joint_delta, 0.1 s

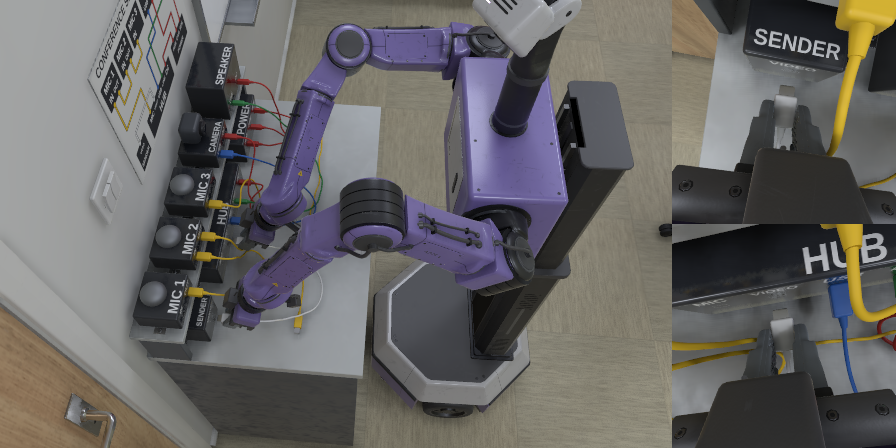R joints 101 -3 61 78 55 71 -108, 569 75 57, 49 -2 -87, -3 -100 0, 20. L joints 135 6 1 108 67 2 -75, 574 264 57, 48 0 -88, -2 -100 -1, 20. Torso joints 722. Base. Camera 308 730 1271, 4 -50 -86, -100 -6 -1

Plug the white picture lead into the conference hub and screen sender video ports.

R498501500492503497493480 L494481489488515479510481 B500500500
